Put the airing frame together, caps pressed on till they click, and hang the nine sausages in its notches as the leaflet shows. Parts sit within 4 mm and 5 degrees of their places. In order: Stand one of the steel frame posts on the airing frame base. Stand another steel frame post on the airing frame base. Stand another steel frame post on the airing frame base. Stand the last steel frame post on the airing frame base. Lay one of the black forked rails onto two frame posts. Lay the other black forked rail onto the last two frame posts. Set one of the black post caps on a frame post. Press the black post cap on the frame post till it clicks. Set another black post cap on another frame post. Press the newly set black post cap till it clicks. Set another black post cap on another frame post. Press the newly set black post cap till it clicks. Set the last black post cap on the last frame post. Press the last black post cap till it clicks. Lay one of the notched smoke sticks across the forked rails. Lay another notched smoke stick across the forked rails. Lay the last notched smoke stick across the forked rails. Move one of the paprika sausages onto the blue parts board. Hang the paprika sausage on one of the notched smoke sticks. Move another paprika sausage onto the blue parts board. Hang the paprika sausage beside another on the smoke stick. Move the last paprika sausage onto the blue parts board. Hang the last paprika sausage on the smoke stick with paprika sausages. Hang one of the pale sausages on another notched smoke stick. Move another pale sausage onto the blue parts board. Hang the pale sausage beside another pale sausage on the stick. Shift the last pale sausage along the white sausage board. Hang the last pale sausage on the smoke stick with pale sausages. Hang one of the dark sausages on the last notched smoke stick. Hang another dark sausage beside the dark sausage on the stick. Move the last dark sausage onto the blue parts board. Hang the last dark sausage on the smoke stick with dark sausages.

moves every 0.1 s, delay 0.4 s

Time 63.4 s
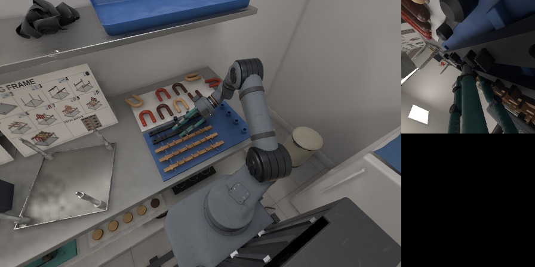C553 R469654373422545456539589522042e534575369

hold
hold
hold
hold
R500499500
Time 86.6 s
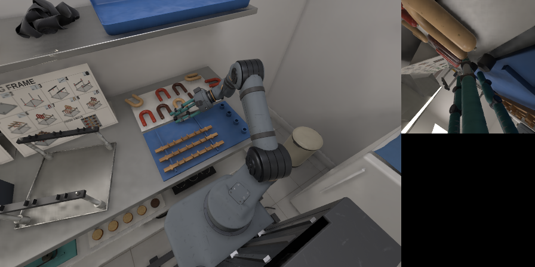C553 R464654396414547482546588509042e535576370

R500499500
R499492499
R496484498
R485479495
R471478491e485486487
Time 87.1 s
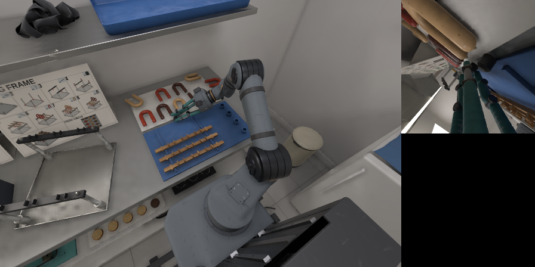C553 R464654396414547482546588509026e535576370

R459481486
R453484483
R450486481
R450486481
R450486481
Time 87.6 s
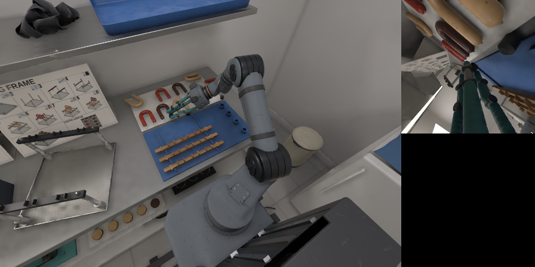C553 R455645393414547482546588509025e529569364

R451485481
R450485481
R450484481
R451484482501501500500
R451483482
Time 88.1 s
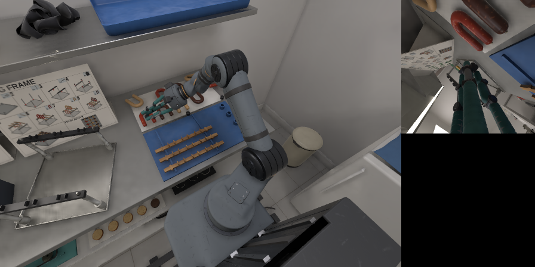C553 R427637382414547482546588509025e512562358

R451482481
R451482482
R451481482
R452481481
R457479477
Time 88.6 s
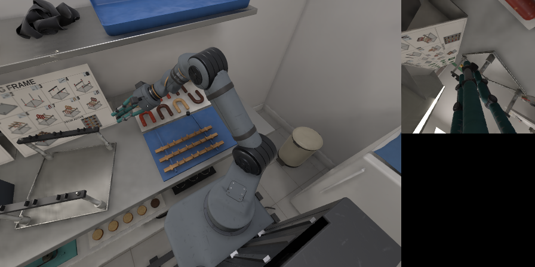C553 R399628372414547482546588509025e496559351

R462478472
R467477466
R468479462
R465485462
R462491465
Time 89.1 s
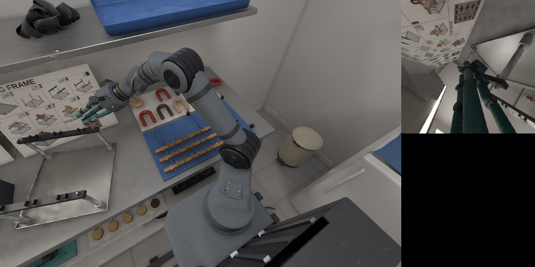C553 R373617360414547482546588509025e482556344

R458498475
R454503487
R452505505
R454505517
R464504519
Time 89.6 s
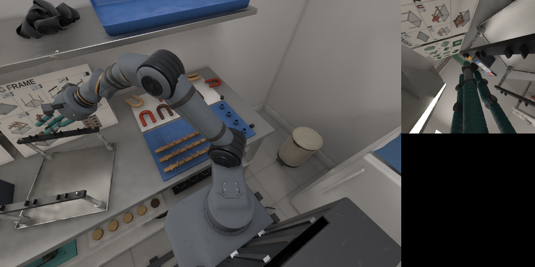C553 R353608340414547482546588509025e468554335

R475502515
R488500509
R497500504
hold
hold
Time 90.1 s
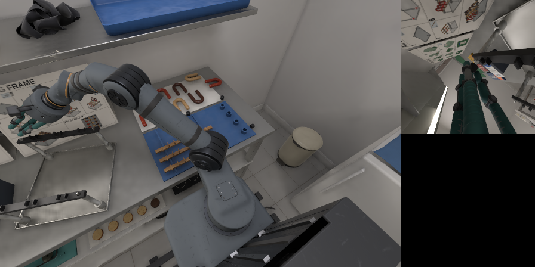C553 R331611344414548482547588509025e447564336

hold
R500500500
hold
R499500497
R497501492
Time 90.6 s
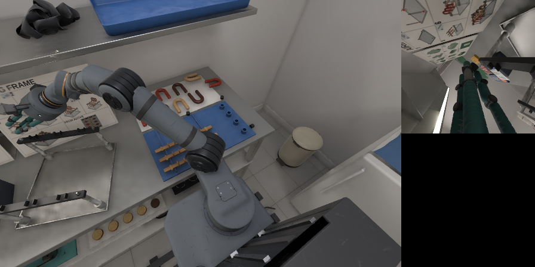C553 R329611345413547483546588509025e446565337

R496502487
R495502486
R496503489
R498504494
R500505498
R501506500
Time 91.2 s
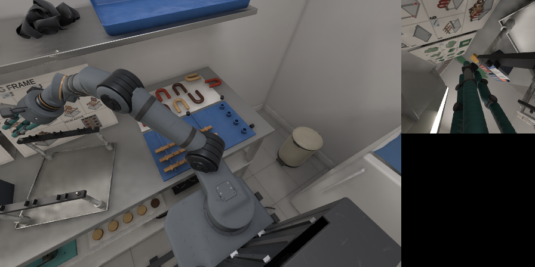C553 R327612341413547483546588509025e445565334

R500507500
R499508500
R500507500
R500505500
hold
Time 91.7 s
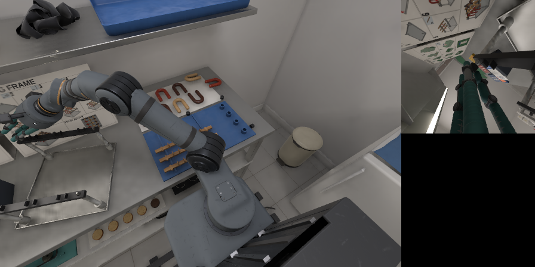C553 R326615339413547483546588509025e445566334

R500501500
hold
hold
hold
R500501500500500500510
R500501500500500500506
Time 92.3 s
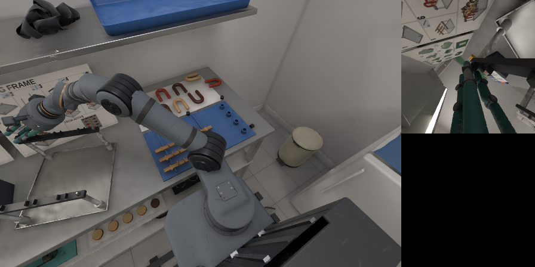C553 R326617339413547483546588509025e445567334

hold
hold
R500498500
R500494500
R500491500
R500490500
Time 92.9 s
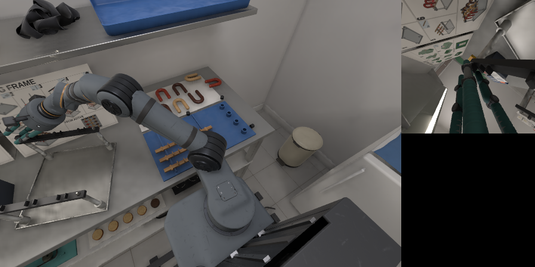C553 R327617339413547483546588509031e445567334

R500493500
R500497500
hold
hold
R500500500500500500469
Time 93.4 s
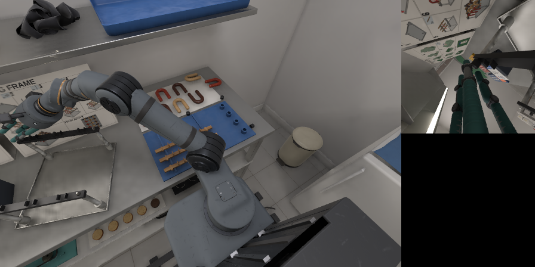C553 R327613339413547483546588509031e445565334

hold
hold
hold
hold
hold
hold
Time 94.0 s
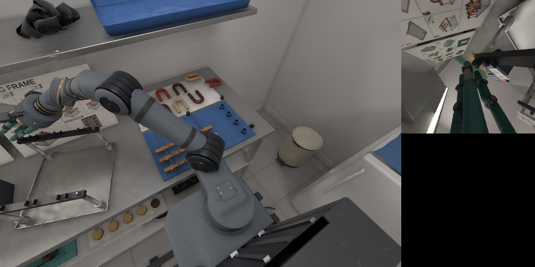C553 R327613339413547483546588509021e445565334

R500502500
R500503499
R500506499
R501509500
R501511501
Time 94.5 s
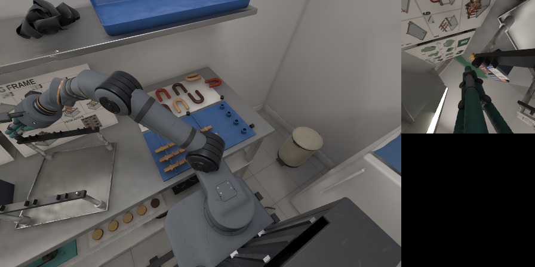C553 R327613339413547483546588509002e445565334

R500516501
R499518500
R500519500
R500520499
hold
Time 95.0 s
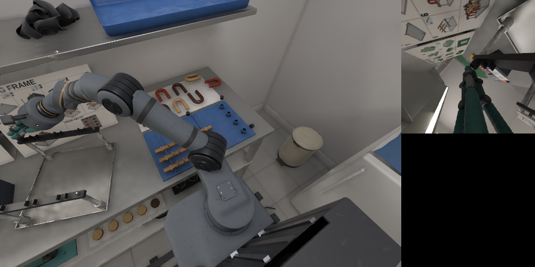C553 R326615339412545483544589509002e445567334

hold
R501511501500499495539
R505502501
R515491502500501497500
R530483504500502499500
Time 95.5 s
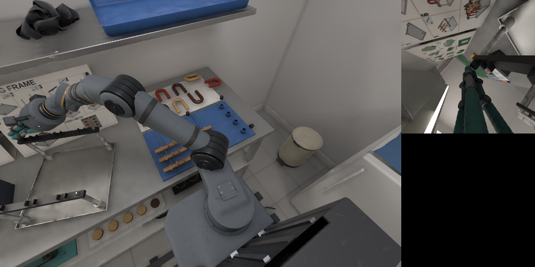C553 R326615339412543483543590509002e445568335

R544482508500502500500
R551492510500503499500
R552499515500503499500
R552501519500503499500
R552501522499503499500
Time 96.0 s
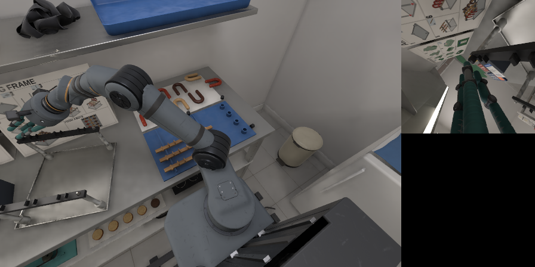C553 R339609341413546485545589509033e457559335

R552502523499502499500
R551503523500502499500
R551503523500503500500
R550505524499503500500
R549509526499503499500
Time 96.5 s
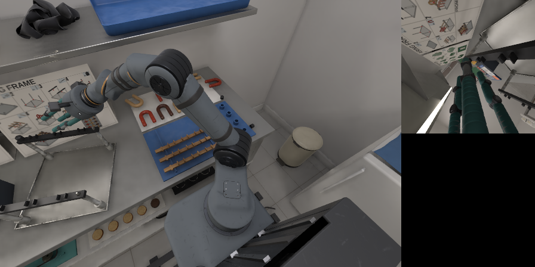C553 R368609351412547491546588505041e483552336

R547512526500503499500
R547513526500502499500e530503505
R548513527500502500500
R548513527499503500500
R548513527499504499500
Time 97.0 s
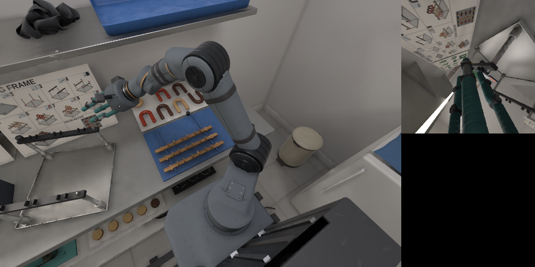C553 R395613365412547497547588502041e503549338

R548512526500503499500
R548511525500503500500
R548511525500503500500
R549512525500503500500
R548511525500503500500
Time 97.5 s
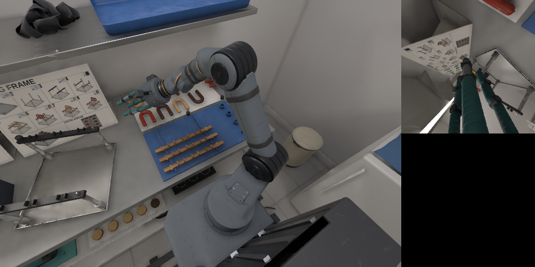C553 R422619379412547503547588499041e518550341

R548511524499504499500
R549510524499504499500
R549510524500503500500
R549510524500503500500
R549511523500504500500
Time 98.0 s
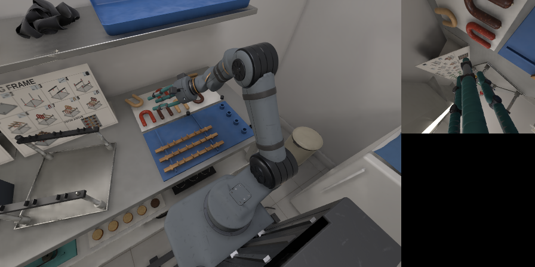C553 R449625393412547509547588496041e532553345

R549511523500504500500
R549511523500503500500
R550511524500504500500
R550511524500504500500e528517508
R548511522500504500500
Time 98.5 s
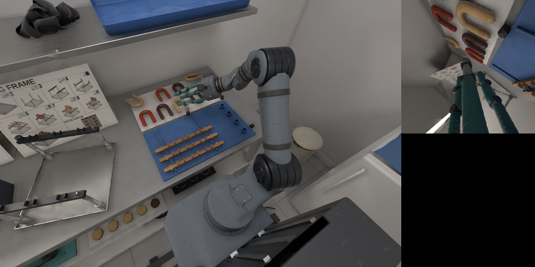C553 R474631405413547514546588493041e543556350

R549512522500504500500
R549512523500504499500
R548513524500504499500
R548513523500504500500
R549513523501504500500
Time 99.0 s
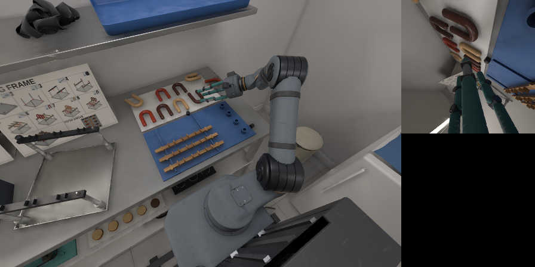C553 R502637417414546520545589489041e558565356

R546513522501504500500
R537511517500503500500
R525507512500503500500
R512503507
hold
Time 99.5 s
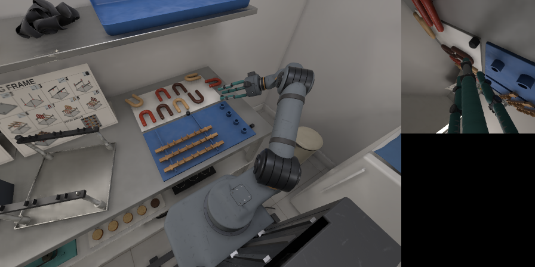C553 R532645431416547526545588486041e575582364

hold
hold
hold
R500500500
R497502501
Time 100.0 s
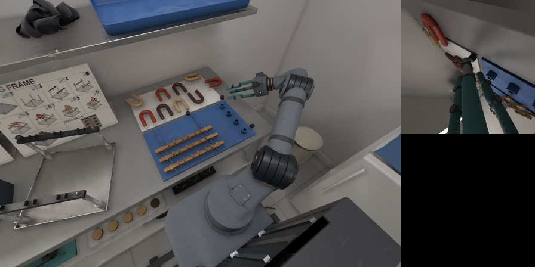C553 R539647434416547528544588485041e579587365

R493506503
R487510505
R482514506
R482514505
R486511504
R492506503
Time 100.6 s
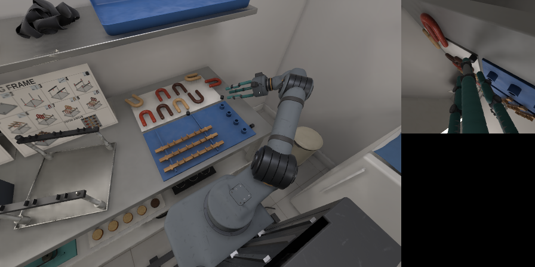C553 R537648435416547528544588485041e577588367

hold
R500501500
hold
hold
R500500500500500499474
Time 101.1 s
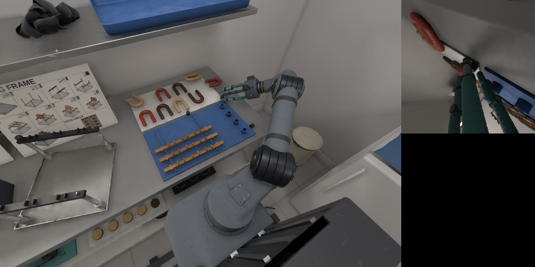C553 R529654437416547528544588485041e574590369

hold
hold
hold
hold
R500499500
R500493500
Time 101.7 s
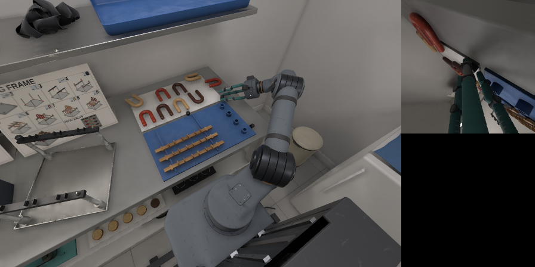C553 R530654437417548528545588485033e574589369

R500486500500500501500
R499483500e500493496
R499485500e500495494
R500490500e500496497
hold
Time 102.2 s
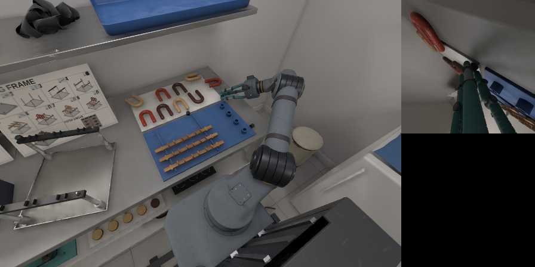C553 R530652437417547528545588485025e573587368

hold
hold
hold
R499500500
R489498501500498500500
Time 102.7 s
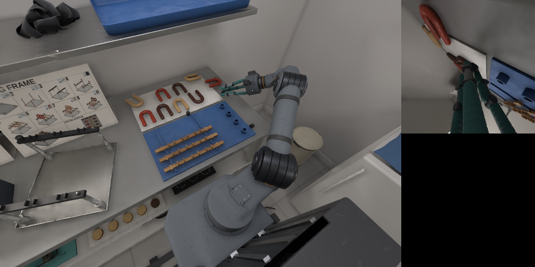C553 R529647437416547528544588485025e573586367

R465493501500494500500
R434487500500488499500
R403481494500483499500
R378476483500478500500
R362472466500475500500e418491514
R354468447500473500500
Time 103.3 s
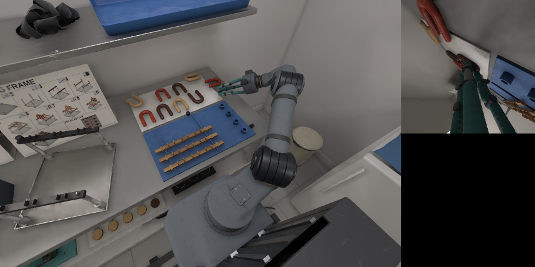C553 R522645438415546525545589487025e569585369

R356465426501472501500
R366466410501472501500
R385468401500474501500e419489478
R408471400499476501500
R432475410500480501500
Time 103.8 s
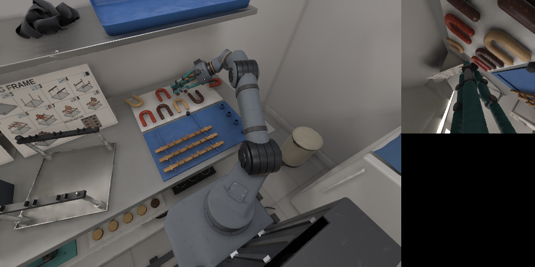C553 R447629419414548481547588510025e518577377

R454481429500485501500
R475488455499491501500
R490494480499496501500
hold
hold
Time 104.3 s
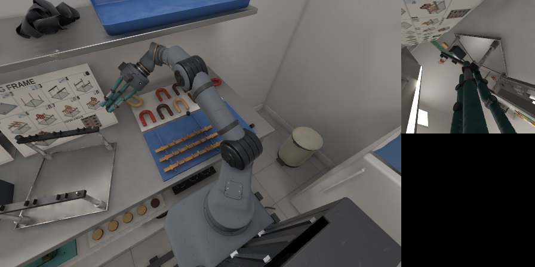C553 R394614367431548446538588530025e483571363

hold
hold
hold
hold
R501501501
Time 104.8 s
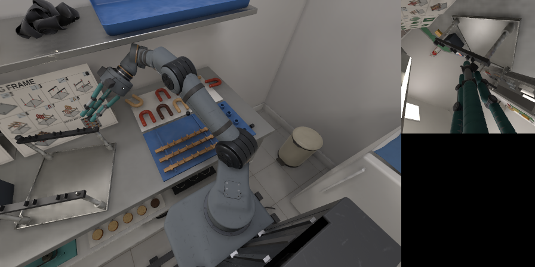C553 R389611359434547441535588531025e480571362

hold
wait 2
R500500495
R501501490
R502502486
R502502485
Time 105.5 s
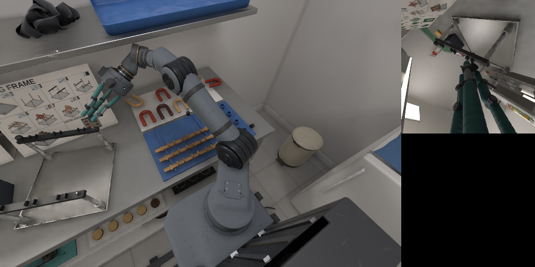C553 R389612359434547441535588531025e480571362

R501503489
R501504495
R501505499
R500506500
R500507500
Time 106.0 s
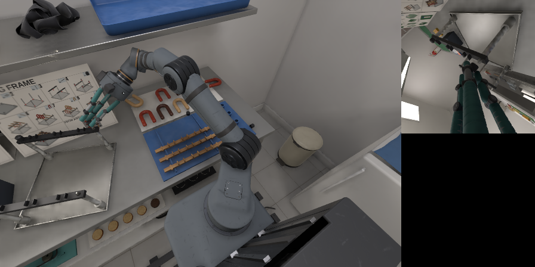C553 R390613353434547442535588531025e482568358

R500508500
R500506501
R500505500
hold
hold
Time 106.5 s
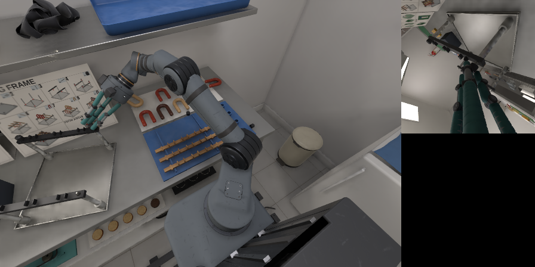C553 R390616352434547441535588531025e482569358

hold
hold
R500502500500500499510
R500502500500500499506
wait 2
R500499500
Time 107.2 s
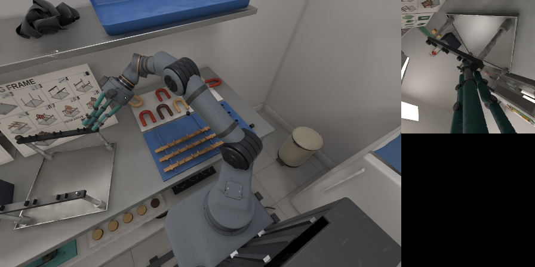C553 R390617352434546441535589531025e482569358

R500495500
R500491500
R500490500
R501491501
hold
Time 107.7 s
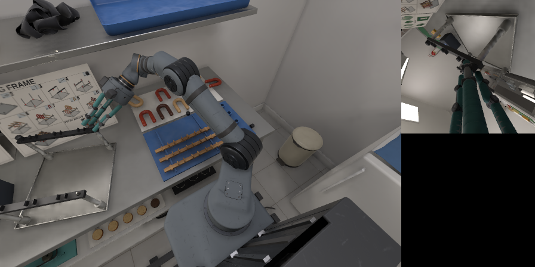C553 R390617352434547441535588531031e482569358

hold
hold
hold
hold
R499500499
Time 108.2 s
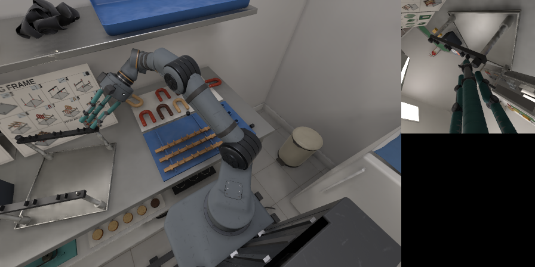C553 R390613352434547441535588531031e483568358

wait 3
R501500500500500500469
R501501500
R500502500
R500504501
R500508501
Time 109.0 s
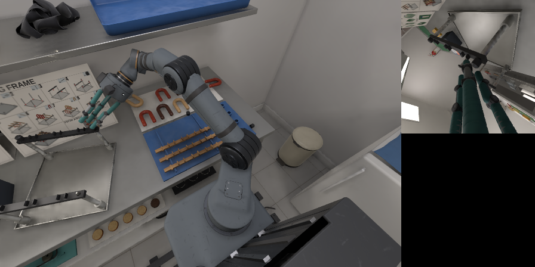C553 R390613352434547441535588531031e482568357

R500511500e502508500
R500514500e500509501
R500517501
hold
hold
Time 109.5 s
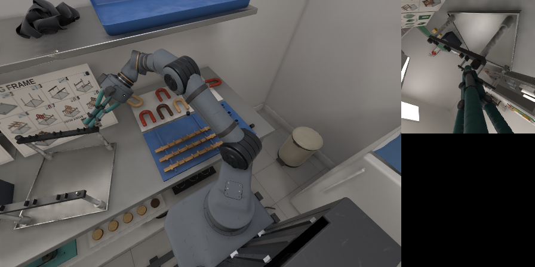C553 R390614352434547441535589531002e482568358

R502507503502500497539
R507498507
R518496513502502497500
R530497519502504497500
R541504523501505497500
